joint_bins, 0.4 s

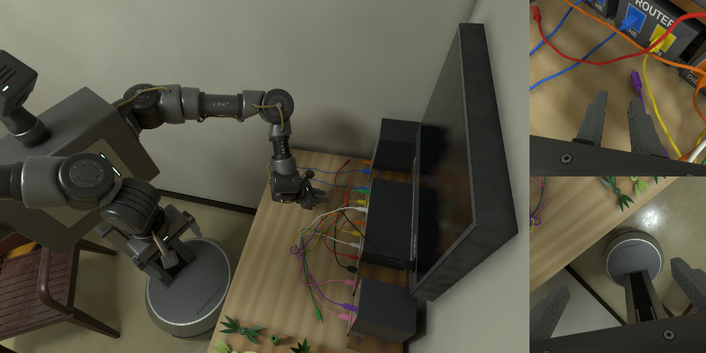R joints 147 -12 -131 96 -28 50 -155, 454 41 468, 0 0 -100, 1 -100 0, 110. L joints 75 50 -124 95 -60 -61 19, 494 556 79, 41 64 -65, 84 -54 0, 24. Torso joints 855. Base. Camera 835 33 1084, -47 37 -80, 74 66 -13

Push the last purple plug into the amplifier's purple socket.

128 128 128 128 128 127 128 255 118 123 134 101 150 138 105 55 129 128 128 128
